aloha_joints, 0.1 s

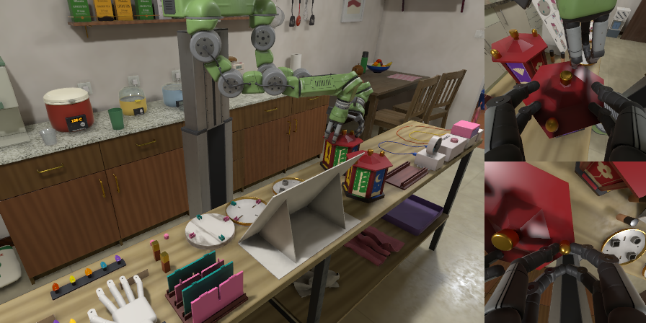R joints -37 33 47 15 53 -132 164, 491 142 173, -17 -3 -98, 21 -98 0, 12, tips 19 -14 146, 18 14 147, -18 7 143, -18 -5 144. L joints 31 8 61 19 108 -144 39, 521 251 180, 5 -82 -57, -100 -6 0, 80, tips 19 48 147, 18 -48 146, -18 -48 147, -18 48 147. Torso joints 828. Base. Camera 929 -1107 709, -53 71 -46, 80 60 0
[0.545, 0.143, 1.064, 0.329, 1.891, -2.515, 0.675, 0.63, 0.019, 0.048, 0.147, 0.018, -0.048, 0.146, -0.018, -0.048, 0.147, -0.018, 0.048, 0.147, -0.652, 0.574, 0.820, 0.269, 0.920, -2.296, 2.867, 0.09, 0.019, -0.014, 0.146, 0.018, 0.014, 0.147, -0.018, 0.007, 0.143, -0.018, -0.005, 0.144, 0.828, 0.000, 0.000, 0.000]

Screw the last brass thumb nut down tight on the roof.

[0.544, 0.143, 1.053, 0.333, 1.884, -2.510, 0.667, 0.63, 0.019, 0.048, 0.147, 0.018, -0.048, 0.146, -0.018, -0.048, 0.147, -0.018, 0.047, 0.147, -0.656, 0.583, 0.808, 0.274, 0.917, -2.309, 2.808, 0.11, 0.019, -0.015, 0.146, 0.018, 0.015, 0.146, -0.018, 0.007, 0.143, -0.018, -0.006, 0.143, 0.828, 0.000, 0.000, 0.000]
